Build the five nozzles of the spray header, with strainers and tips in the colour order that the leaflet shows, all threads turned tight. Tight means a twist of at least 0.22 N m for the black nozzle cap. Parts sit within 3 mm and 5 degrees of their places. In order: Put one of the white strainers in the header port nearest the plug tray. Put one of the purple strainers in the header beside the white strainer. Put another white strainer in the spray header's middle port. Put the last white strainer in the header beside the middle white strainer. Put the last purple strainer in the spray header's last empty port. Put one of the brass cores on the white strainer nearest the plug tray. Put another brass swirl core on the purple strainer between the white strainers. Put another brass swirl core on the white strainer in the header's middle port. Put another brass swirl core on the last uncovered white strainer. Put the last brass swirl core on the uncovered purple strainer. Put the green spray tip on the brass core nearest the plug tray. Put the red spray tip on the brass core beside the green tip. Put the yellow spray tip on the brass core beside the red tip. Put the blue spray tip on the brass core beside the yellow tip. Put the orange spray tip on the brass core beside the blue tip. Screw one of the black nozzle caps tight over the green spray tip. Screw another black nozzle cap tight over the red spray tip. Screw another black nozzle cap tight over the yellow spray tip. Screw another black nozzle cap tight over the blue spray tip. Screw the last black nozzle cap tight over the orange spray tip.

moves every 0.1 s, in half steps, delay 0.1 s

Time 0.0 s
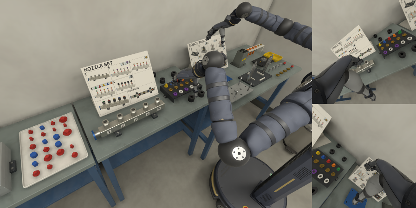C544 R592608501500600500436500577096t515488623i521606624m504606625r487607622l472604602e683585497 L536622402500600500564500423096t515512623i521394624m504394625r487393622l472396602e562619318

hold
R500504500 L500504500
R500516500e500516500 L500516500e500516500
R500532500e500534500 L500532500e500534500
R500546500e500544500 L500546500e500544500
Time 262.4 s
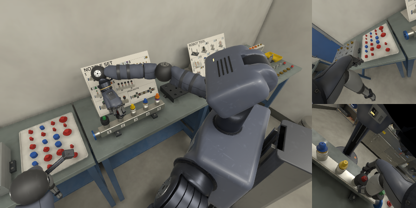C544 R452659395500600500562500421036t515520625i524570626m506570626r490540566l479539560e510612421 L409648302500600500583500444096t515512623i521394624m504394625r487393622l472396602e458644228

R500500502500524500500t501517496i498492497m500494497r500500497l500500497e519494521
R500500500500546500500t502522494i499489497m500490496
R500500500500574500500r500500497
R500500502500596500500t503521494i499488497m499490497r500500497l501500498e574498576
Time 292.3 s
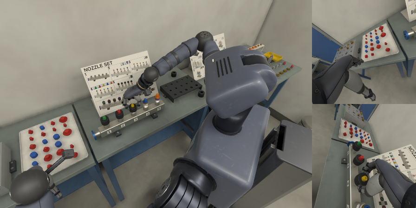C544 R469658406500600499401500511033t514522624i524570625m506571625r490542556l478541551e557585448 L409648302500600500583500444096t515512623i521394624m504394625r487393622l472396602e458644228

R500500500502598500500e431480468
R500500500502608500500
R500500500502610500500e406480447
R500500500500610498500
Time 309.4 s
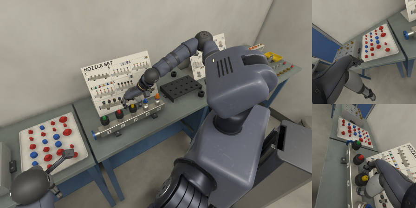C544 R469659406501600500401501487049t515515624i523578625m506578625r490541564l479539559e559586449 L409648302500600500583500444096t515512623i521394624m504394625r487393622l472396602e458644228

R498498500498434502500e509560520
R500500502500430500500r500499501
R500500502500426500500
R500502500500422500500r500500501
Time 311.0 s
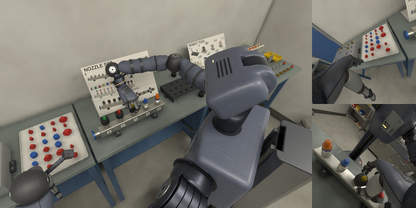C544 R469659406500600500571500430049t515515624i523578625m506578625r490540566l479539559e524608436 L409648302500600500583500444096t515512623i521394624m504394625r487393622l472396602e458644228

R500500500500500500500
hold
Rt500505500i500495500m500495500
R500500500500502500500
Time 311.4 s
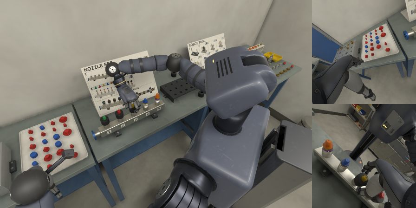C544 R469659406500600500571500430049t515515624i523578625m506578625r490540566l479539559e524608435 L409648302500600500583500444096t515512623i521394624m504394625r487393622l472396602e458644228

Rt500505500m500495500
R502500500500502500500t500504500i500496500m500495500
Rt500504500i500496500m500495500
R500500500500502500500t500499500i500496500m500495500
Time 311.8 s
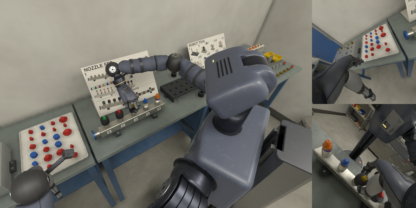C544 R469659406500600500570500429038t515519625i523572625m506572626r490540566l479539559e524608436 L409648302500600500583500444096t515512623i521394624m504394625r487393622l472396602e458644228

Rt500501500i500501500m500499500
R500500502500504500500t500509498i500497499m500496498r500500499l500500499
R500500502500516500500t501518496i499494498m500493497r500500497l500500497
R500500500500536500500t502522495i499490498m500490496l501500497
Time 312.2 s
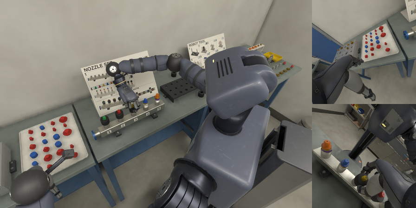C544 R469659406500600500568500427036t515521624i524571625m506571626r490540566l479539559e524608436 L409648302500600500583500444096t515512623i521394624m504394625r487393622l472396602e458644228

R500500500500562500500t502520495r500500497e545496533
R500500500500588500500m500489496r500500497l501501497
R502500500500604500500e586492551
R502500500500608502500m500489497r500500497
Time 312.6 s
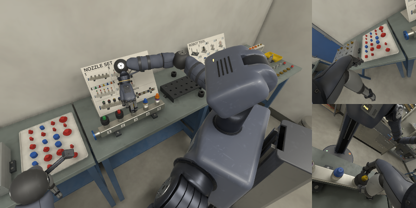C544 R469659406501600500513500401034t515522624i524570625m506570625r491540561l479540555e537607445 L409648302500600500583500444096t515512623i521394624m504394625r487393622l472396602e458644228

R500500500500610502500r500500497l500500498
R500500502500610502500e589474531
R500500500500602502500t503520495r499501497l500500498e573454518
R500500500498588502500e550440504
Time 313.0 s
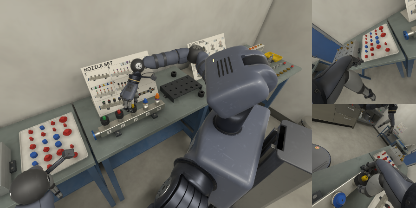C544 R469659406501600501446501416034t515522624i524570625m507571625r491540559l479540553e552604451 L409648302500600500583500444096t515512623i521394624m504394625r487393622l472396602e458644228

R500500500498580500500
R500500500500574500500r500501499l500501499
R502500500500568500500t502518496i499492498m499490497r500501499
R502500500500566500500t502520495i499491498e500462488
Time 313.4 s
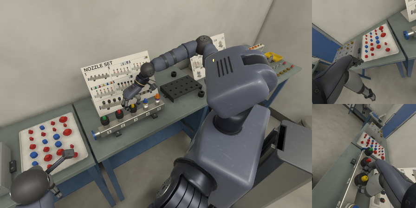C544 R469659406500600500407500463034t515522624i524570625m506570625r490542557l479541551e560589450 L409648302500600500583500444096t515512623i521394624m504394625r487393622l472396602e458644228

R502500500500566498500t503518496i499492498r500501499l500501499
R502500500500570498500t503520495i499491498m500489496
R500500500502576500500r500501499
R500500500502582500500
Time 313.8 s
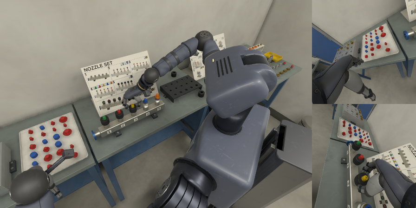C544 R469659406500600499401500513034t515522624i524570625m506570625r490542556l478542551e556584447 L409648302500600500583500444096t515512623i521394624m504394625r487393622l472396602e458644228

R500500500500594500500
R500500500500606500500e415482457
R500500500502612498500
R500500500502606498500e408488441
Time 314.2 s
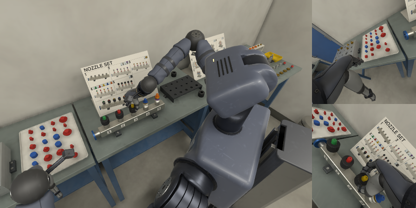C544 R469659407499600499435500576034t514522624i524570625m507570625r490543556l478542551e540581439 L409648302500600500583500444096t515512623i521394624m504394625r487393622l472396602e458644228

R500500500500594498500
R502498500500580498500t507520495
R502498500500564498500
R502498500500552500500t511519496m499488496e465506473
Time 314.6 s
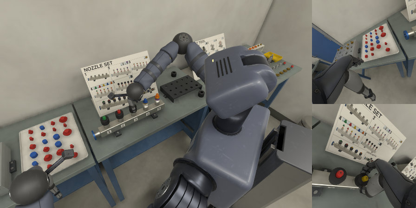C544 R468659406499600500488500599033t510523624i525569625m507571625r490543556l478542551e528582431 L409648302500600500583500444096t515512623i521394624m504394625r487393622l472396602e458644228

R504500500500544500500
R504500500500532498500t514519496i497492498
R504500500500518498500
Rt515519496
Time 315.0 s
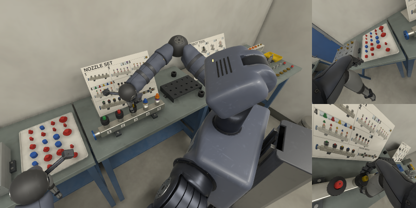C544 R468659406500600500511500599032t509523624i525569625m507571625r490543556l478542551e524583428 L409648302500600500583500444096t515512623i521394624m504394625r487393622l472396602e458644228

hold
Rt515520495
R498500500500506500500
R496500500500518500500
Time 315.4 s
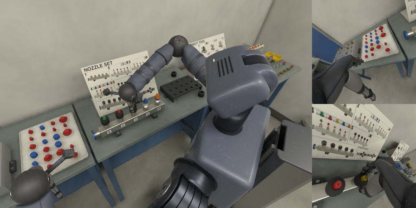C544 R469659407500600500512500599033t512522624i524570625m507569625r490543556l478542551e524583428 L409648302500600500583500444096t515512623i521394624m504394625r487393622l472396602e458644228

R498500500500530500500
R498500500500540500500
R496500500500544500500e481506483
R494500500500540500500i497489497m499492497
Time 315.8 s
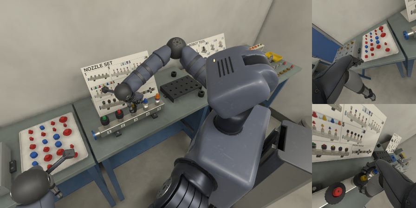C544 R469659406500600500536500593031t510523624i525570625m506568625r490543556l478542551e521585426 L409648302500600500583500444096t515512623i521394624m504394625r487393622l472396602e458644228

R494500500500532500500
R492498502500526502500
R490498504500520502500
R490500502500512502500
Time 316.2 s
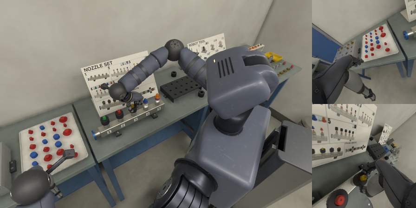C544 R470659406501600500552500586030t508524623i523570625m505567624r490543556l478542551e519586424 L409648302500600500583500444096t515512623i521394624m504394625r487393622l472396602e458644228

hold
hold
R490498504500504502500t511511498i499493498m500496499
R490498504500506502500t502502500i500499500m500499500
Rt500499500i500501500m500501500
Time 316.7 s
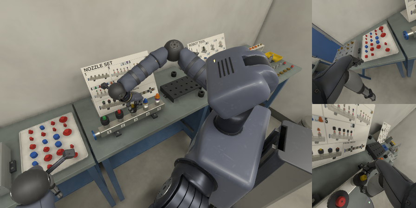C544 R470659406500600500553500585030t507524623i523570625m505567624r490543556l478542551e519586424 L409648302500600500583500444096t515512623i521394624m504394625r487393622l472396602e458644228

Rt502497500i500503500m500502500
R494500502t503496500i500504500m500503500
R496498502500500500500t504494500i500506500m500506500r500499501l500499501
R498488500500492500500t506489501i500509500m501513500r500497503l501497503
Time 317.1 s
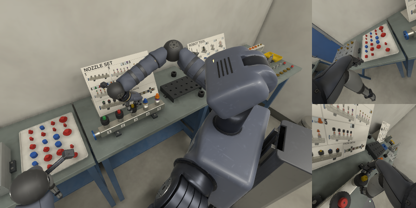C544 R469659406500600500555500584037t507521623i524574625m505571625r490543556l478542551e519586424 L409648302500600500583500444096t515512623i521394624m504394625r487393622l472396602e458644228

R502474500500484500500t506491501i500507500m501513500r500498506l500499504
R502458500500474500500m501507500r500499504l500499503
R502450506500466500500r500500503l500500506e528460507
R505456528500462500500t501500500r500500502e540450511
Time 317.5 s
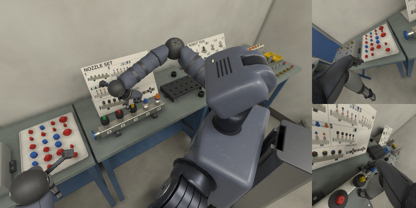C544 R468653407500600500542500591057t514511624i524582625m506583625r490540561l478540554e522580425 L409648302500600500583500444096t515512623i521394624m504394625r487393622l472396602e458644228

R512466554500462500500t501500500e557454524
R530478567500462500500r500500502e573470544
R548486570500462500500r500500502l501500501e590484557
R562492566500462500500r500500502e602498563
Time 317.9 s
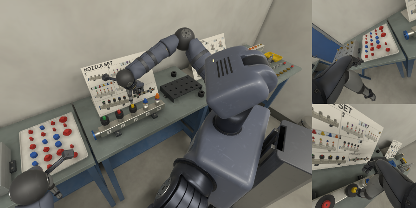C544 R471646416500600500519500598057t514511624i524582625m506583625r490540563l478539559e532574430 L409648301500600500583500444096t515512623i521394624m504394625r487393622l472396602e458644228

R568494562500462500500r500500502e608514563
R572496558500462500500r500500502
R574500556500462500500
R576502554500462500500
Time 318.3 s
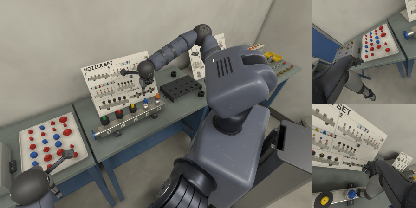C544 R487645431499600500487500599057t515511624i524582625m506583625r490540566l479539560e562577446 L409648302500600500583500444096t515512623i521394624m504394625r487393622l472396602e458644228

R578504550500462500500
R578506548500464500500e637550518
R580508547500464498500e640570510
R579508545502462498500
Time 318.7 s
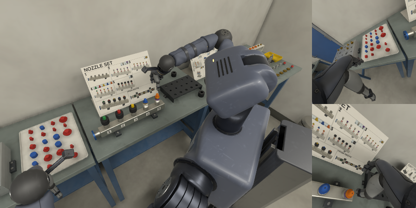C544 R503646442499600499460500592057t515511624i524582625m506583625r490540566l479539560e592589451 L409648302500600500583500444096t515512623i521394624m504394625r487393622l472396602e458644228

R579510543500462500500
R579512543500462500500
R581512543500462500500
R583512541500462500500
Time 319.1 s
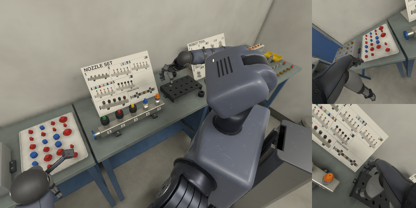C544 R520648451500600500436500577057t515511624i524582625m506583625r490540566l479539560e619612445 L409648302500600500583500444096t515512623i521394624m504394625r487393622l472396602e458644228

R583514539500462500500
R583516537502462500500
R583520535502460498500
R583520533500460498500
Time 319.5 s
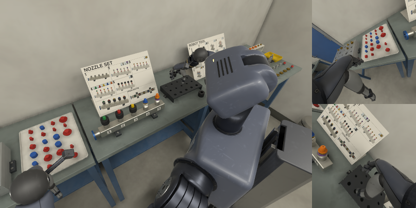C544 R538651460499600500417499556057t515511624i524582625m506583625r490540566l479539560e634631431 L409648302500600500583500444096t515512623i521394624m504394625r487393622l472396602e458644228

R583522531500462498500
R583524529500462500500
R583528525500462500500e517536459
R583532521500460498500e513532466
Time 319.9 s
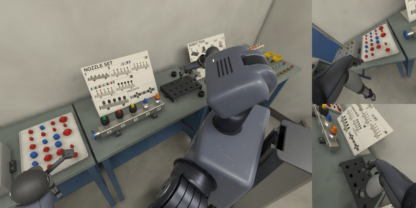C544 R556656466499600499405500531057t515511624i524582625m506583625r490540566l479539560e640640420 L409648302500600500583500444096t515512623i521394624m504394625r487393622l472396602e458644228

R583536515502460498500e511524470
R578542506502462498500e511520470
R570546496500462500500e509518472
R554544486500462500500e507510480
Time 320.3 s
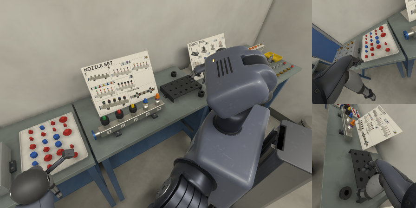C544 R573665469500600500400500503057t515511624i524582625m506583625r490540566l479539560e643645413 L409648302500600500583500444096t515512623i521394624m504394625r487393622l472396602e458644228

R533540483500462498500e504506490
R516534487500468498500
R504528496500478500500
R500522498500488500500
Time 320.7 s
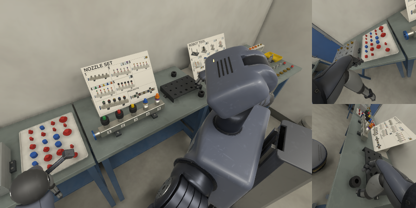C544 R579673466500600500402500478057t515511624i524582625m506583625r490540566l479539560e643646412 L409648302500600500583500444096t515512623i521394624m504394625r487393622l472396602e458644228

R500514500
hold
hold
R500500500
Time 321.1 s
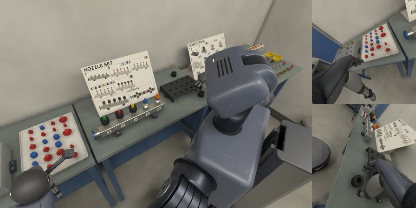C544 R579675466500600500403500475057t515511624i524582625m506583625r490540566l479539560e643646412 L409648302500600500583500444096t515512623i521394624m504394625r487393622l472396602e458644228

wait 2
R500508500
R498518500
R498526500
R500528498
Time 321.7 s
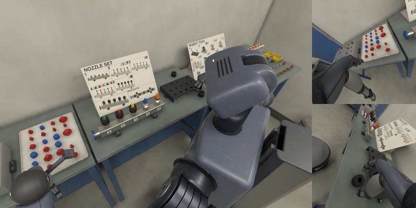C544 R579679466500600500403500475057t515511624i524582625m506583625r490540566l479539560e643646412 L409648302500600500583500444096t515512623i521394624m504394625r487393622l472396602e458644228

R500524500
R500518500e498510496
R500510500
hold
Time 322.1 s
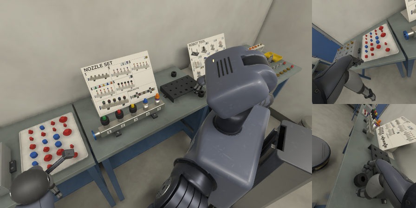C544 R579683466500600500403500475057t515511624i524582625m506583625r490540566l479539560e643647411 L409648302500600500583500444096t515512623i521394624m504394625r487393622l472396602e458644228

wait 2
Rt500505500i500495500m500495500
hold
Rt500505500i500495500
Rt500504500i500495500m500496500
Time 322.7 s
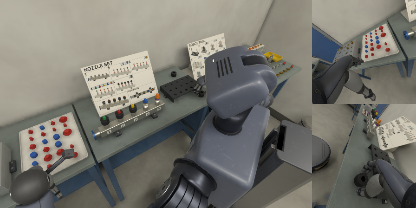C544 R579683466500600500403500475048t515515624i524577625m506578625r490540566l479539560e643647411 L409648302500600500583500444096t515512623i521394624m504394625r487393622l472396602e458644228

Rt500504500i500496500m500496500
Rt500504500i500496500m500496500
Rt500504500i500496500m500496500
Rt500504500i500496500m500496500
